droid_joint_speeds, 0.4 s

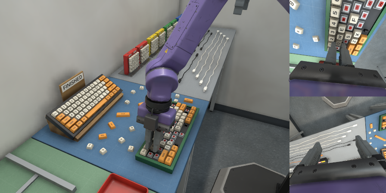R joints 145 31 70 114 105 102 -140, 354 -58 1146, 0 0 -100, 0 100 0, 94. L joints 135 10 -32 108 22 -29 61, 406 509 864, -1 18 -98, -99 -12 -1, 14. Torso joints 741. Camera 195 877 1320, 45 -69 -56, -84 -54 0

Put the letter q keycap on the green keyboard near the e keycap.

[0.00, -0.01, 0.00, -0.01, 0.00, 0.00, 0.00, 0.00, -0.02, 0.00, 0.00, -0.03, 0.01, -0.05, 0.02, 0.69, 0.000]
